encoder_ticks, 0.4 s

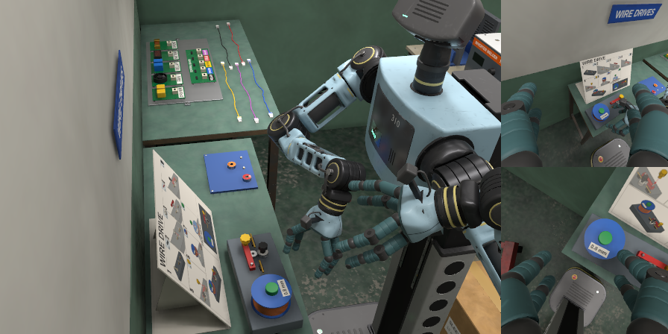R joints 54 -2 -82 111 33 -99 155, 326 141 201, 36 23 -90, 55 -84 1, 79, tips 18 -48 131, 19 48 131, -19 48 131, -19 -48 131. L joints -23 57 84 139 -67 90 -83, 328 332 510, 74 -44 -51, -45 -89 10, 112, tips 19 66 131, 19 -66 131, -19 -66 131, -19 66 131. Torso joints 786. Base. Camera 596 837 1056, -15 -77 -62, -98 18 1
2664,2031,1111,3307,2428,916,3811,79,18,-48,131,19,48,131,-19,48,131,-19,-48,131,1790,2698,3000,3625,1288,3068,1107,112,19,66,131,19,-66,131,-19,-66,131,-19,66,131,786,0,0,2048

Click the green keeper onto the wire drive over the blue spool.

done
